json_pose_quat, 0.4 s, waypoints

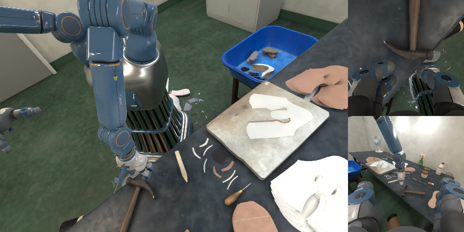R 504 -135 352, 12 98 -16, 99 -11 6, 115, tips 0 -72 116, 15 70 117, -15 70 117. L 533 184 102, 15 1 -99, -7 -100 -2, 37, tips 0 31 116, 15 -29 117, -16 -29 118. Camera 739 478 731, -57 -24 -78, -14 97 -20
{"right": {"position": [0.504, -0.135, 0.352], "rotation": [0.411, -0.555, -0.523, -0.499], "gripper": 0.115, "thumb": [0.000, -0.072, 0.116], "index": [0.015, 0.070, 0.117], "middle": [-0.015, 0.070, 0.117]}, "left": {"position": [0.533, 0.184, 0.102], "rotation": [0.007, -0.997, 0.037, -0.075], "gripper": 0.037, "thumb": [0.000, 0.031, 0.116], "index": [0.015, -0.029, 0.117], "middle": [-0.016, -0.029, 0.118]}}

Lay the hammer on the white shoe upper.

{"right": {"position": [0.504, -0.135, 0.353]}, "left": {"position": [0.543, 0.166, 0.087], "rotation": [0.002, -0.996, 0.072, -0.053], "index": [0.015, -0.030, 0.117]}}
